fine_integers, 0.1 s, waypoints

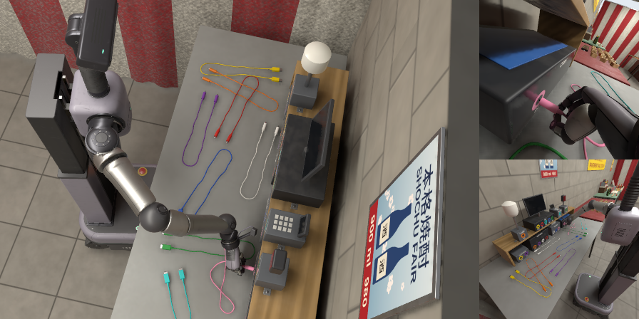R 531 -457 27, 47 -11 -87, -22 -98 0, 0, tips 14 35 90, 16 42 91, 5 38 53, -8 36 47. Base. Camera 386 -857 1816, 7 42 -91, 100 0 7
53056,-45749,2743,29678,-3327,7683,0,1411,3545,8993,1611,4242,9099,521,3784,5305,-831,3627,4682,0,0,0

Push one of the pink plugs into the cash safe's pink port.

54150,-45638,2964,29804,-3117,7640,0,1989,5921,6879,2313,1841,6691,518,3776,5314,-826,3550,4748,-28,6,-8
